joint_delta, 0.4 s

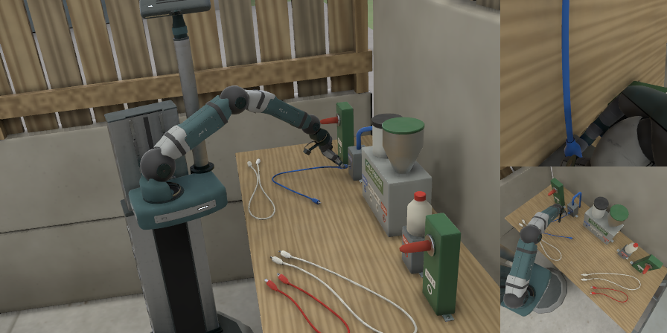R joints -99 58 68 19 -83, -22 735 877, 53 49 -69, -85 30 -43, 2, tips 19 35 123, 16 59 125, 7 45 62. Torso joints 624. Base. Camera 1623 -213 1780, -86 29 -42, 37 92 -11

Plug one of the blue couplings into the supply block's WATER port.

R504501497500497498t498530486i507467483m500500500 B500500500
